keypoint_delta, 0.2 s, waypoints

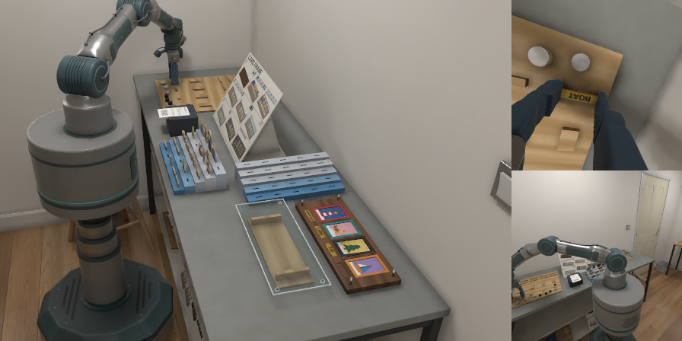R -352 945 2364, -4 99 14, -24 -15 96, 55. Base. Camera 974, 2 52 85, 100 -3 0

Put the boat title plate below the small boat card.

R500481500498499504500500495 B500500500
